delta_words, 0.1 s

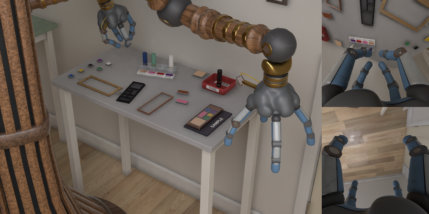R 279 781 1050, 3 100 1, 100 -3 -5, 195, tips 0 -110 179, 109 0 179, 0 109 179, -109 0 179. L -169 844 1838, 27 93 23, -81 35 -47, 36, tips 0 28 179, 28 0 179, 0 -28 179, -27 0 179. Camera 1017, -1 54 84, 100 2 0

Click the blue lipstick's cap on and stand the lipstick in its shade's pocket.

done
